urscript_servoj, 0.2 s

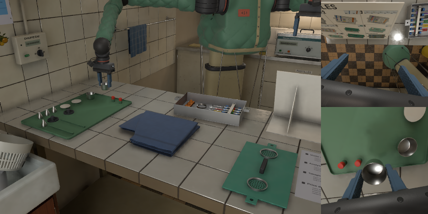R joints 83 125 -110 110 -95 64 22, 222 -858 96, 0 0 -100, -59 -81 0, 48. L joints 93 32 -82 114 -84 98 -151, 656 4 397, 0 0 -100, -81 -59 0, 110. Torso joints 856. Base. Camera 1707 -850 589, -90 18 -40, 20 98 0
servoj([1.4409, 2.1763, -1.9177, 1.9205, -1.6653, 1.1140, 0.3878]) # right
rq_move(143) # right
servoj([1.6245, 0.5520, -1.4297, 1.9826, -1.4643, 1.7040, -2.6382]) # left
rq_move(0) # left
set_torso([0.856])
set_base([0.000, 0.000, 0.0000])

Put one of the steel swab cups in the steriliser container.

servoj([1.4284, 2.1830, -1.8695, 2.0130, -1.6818, 1.1565, 0.4751]) # right
rq_move(166) # right
servoj([1.6236, 0.5508, -1.4306, 1.9804, -1.4651, 1.7037, -2.6394]) # left
set_base([0.000, 0.000, -0.0002])
